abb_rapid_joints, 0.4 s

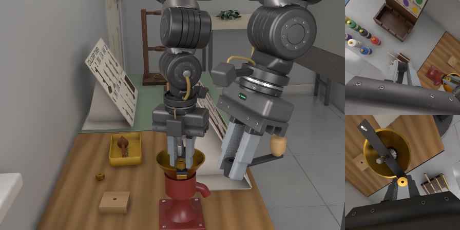R joints 97 -8 -110 84 -70 9 125, 489 40 194, 0 0 -100, -84 54 0, 25. L joints 124 41 -124 133 -69 -9 9, 477 296 316, 35 7 -94, 19 -98 0, 23. Torso joints 773. Base. Camera 683 793 618, -21 -90 -38, -97 24 -3
T_ROB_R: MoveAbsJ [97.1,-7.9,-110.2,83.5,-69.7,9.1,124.6], vmax, fine, tool0;
T_ROB_R: g_MoveTo 24.8;
T_ROB_L: MoveAbsJ [124.1,40.6,-123.6,133.4,-68.6,-8.6,8.8], vmax, fine, tool0;
T_ROB_L: g_MoveTo 23.3;
Set_torso [773.2];
Set_base [0.0,0.0,0.0];

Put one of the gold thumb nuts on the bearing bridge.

T_ROB_R: MoveAbsJ [93.8,-7.6,-106.9,81.8,-73.4,6.1,161.0], vmax, fine, tool0;
T_ROB_R: g_MoveTo 0.0;
T_ROB_L: MoveAbsJ [123.2,40.5,-123.9,133.3,-68.3,-9.7,8.7], vmax, fine, tool0;
T_ROB_L: g_MoveTo 0.0;
Set_torso [780.6];
